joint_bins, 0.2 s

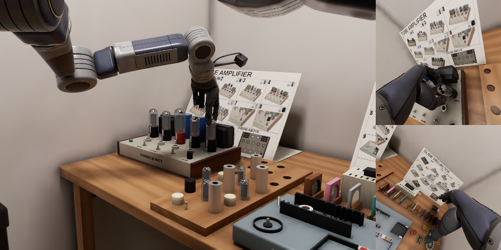R joints 64 78 -51 106 67 -98 27, 481 -313 332, 0 0 -100, 100 0 0, 96, tips 15 -12 123, 21 106 124, 4 106 125, -13 107 122, -28 104 102. L joints 42 66 -76 83 30 -84 66, 607 271 145, 0 0 -100, -85 -53 -1, 36, tips 15 -21 124, 24 -72 126, 6 -72 125, -10 -41 64, -21 -39 58. Torso joints 619. Base. Camera -147 -355 342, 71 67 -22, 69 -73 0

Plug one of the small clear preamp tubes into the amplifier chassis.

128 128 128 128 128 128 128 255 128 128 128 128 128 128 128 128 128 128 128 128 128 128 128 127 132 133 137 131 117 128 65 128 124 128 128 130 128 128 129 128 128 128 128 128 128 129 128 128 128 128
